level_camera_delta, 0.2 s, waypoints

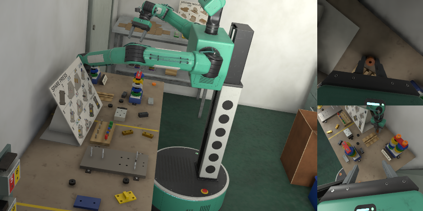R -39 669 2147, -28 82 -51, -87 0 48, 73. L -294 957 1885, 0 100 0, -37 0 93, 29. Base. Camera 1771, 7 46 89, 99 -15 0

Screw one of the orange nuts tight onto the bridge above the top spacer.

R500500500 L500500500500500500471 B500500500
